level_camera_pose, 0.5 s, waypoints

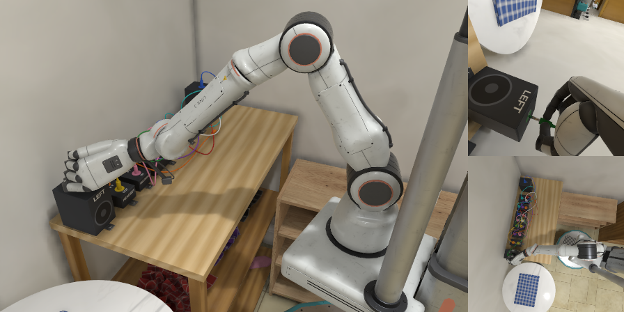R -426 610 839, -79 36 49, -52 1 -85, 0, tips 25 51 155, 26 78 157, 9 64 88, -15 61 79, -32 60 72. Base. Camera 1620, 0 55 84, 100 -1 0
R393652460421536549448501415000t500500500i500500500m500500500r500500500l500500500 B500500500

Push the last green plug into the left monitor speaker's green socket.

Rt502509496i502491495m500500499l501500500
